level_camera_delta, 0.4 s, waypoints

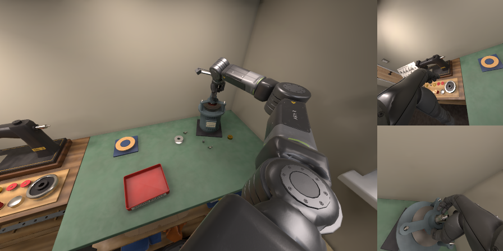R 154 387 724, 0 100 0, 26 0 97, 47, tips 16 16 124, 24 77 125, 6 78 126, -10 40 66, -21 39 59. L -477 232 197, 0 100 0, 69 0 -72, 96, tips 15 12 123, 21 -106 124, 4 -106 125, -13 -107 122, -28 -104 102. Base. Head -44 40. Camera 650, 0 65 76, 100 -1 0

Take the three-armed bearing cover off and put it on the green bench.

R499505500500500500488t499502500i500490500m500490500r500500500l500500500 L500500500 B500500500
